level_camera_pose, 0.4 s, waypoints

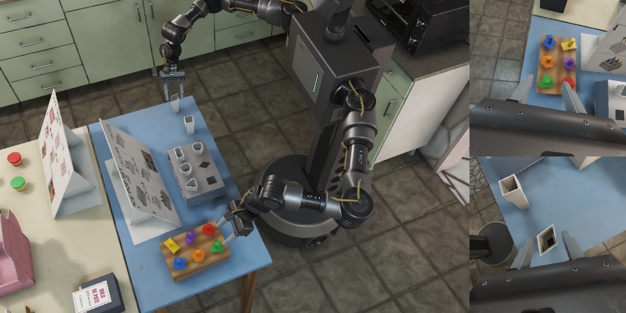R -245 1418 1323, 5 82 -57, -99 -1 -10, 55. L -14 1315 610, -56 81 -19, -32 0 95, 57. Camera 1501, 2 82 58, 100 -2 0
R439855581505582443401499490055 L497829403444581481468500595057

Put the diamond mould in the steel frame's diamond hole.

R439855580505582443401499490022
